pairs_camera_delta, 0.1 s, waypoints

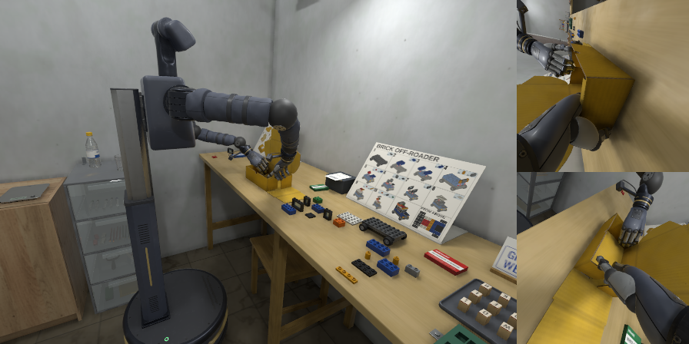R 125 52 1180, 22 93 30, -41 -19 89, 0, tips 64 96 80, 23 80 105, 5 84 111, -13 79 106, -31 68 91. L 25 0 1435, 52 66 54, -42 -35 84, 4, tips 16 -39 123, 21 -59 124, 4 -57 125, -12 -57 120, -28 -58 110. Base. Camera 477, 3 -95 -32

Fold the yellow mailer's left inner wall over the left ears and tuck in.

R: position x=+0 y=+15 z=-1 rotation rx=-2.5 ry=-0.3 rz=-0.4 thumb thumb_x=+0 thumb_y=+1 thumb_z=+0 index index_x=+3 index_y=-1 index_z=+1 middle middle_x=-1 middle_y=+4 middle_z=+3 ring ring_x=+0 ring_y=-1 ring_z=+0 little little_x=+0 little_y=+0 little_z=+0 | L: position x=+2 y=+6 z=+2 rotation rx=+1.9 ry=+1.1 rz=-3.1 grip=-4 thumb thumb_x=+2 thumb_y=-17 thumb_z=-6 index index_x=-1 index_y=+7 index_z=-2 middle middle_x=+0 middle_y=+7 middle_z=-3 ring ring_x=+0 ring_y=+0 ring_z=+0 little little_x=+0 little_y=+0 little_z=+0 | base forward=+0 left=+0 turn_left=+0.0
